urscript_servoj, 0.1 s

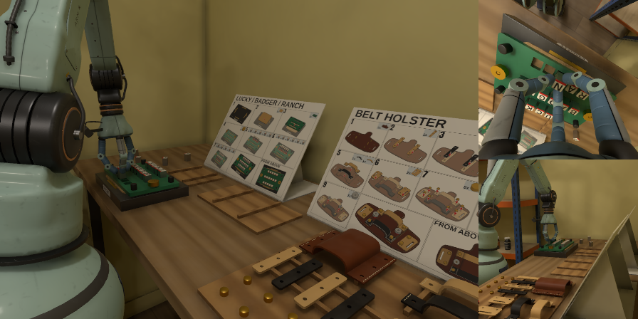R joints -47 17 122 -18 42 -12, 257 256 74, 0 -14 -99, 29 95 -13, 17, tips 0 -15 146, 15 8 147, -16 9 146. Torso joints 259. Base. Camera -185 -501 337, 77 58 -27, 61 -79 3
servoj([-0.8170, 0.2891, 2.1359, -0.3059, 0.7394, -0.2162])
rq_move(225)
set_thumb([0.000, -0.015, 0.146])
set_index([0.015, 0.008, 0.147])
set_middle([-0.016, 0.009, 0.146])
set_torso([0.259])
set_base([0.000, 0.000, 0.0000])

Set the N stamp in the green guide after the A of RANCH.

servoj([-0.8143, 0.2959, 2.1323, -0.3008, 0.7412, -0.2260])
rq_move(252)
set_thumb([-0.001, -0.014, 0.145])
set_index([0.003, 0.006, 0.142])
set_middle([-0.005, 0.006, 0.141])
set_base([0.000, 0.000, 0.0003])
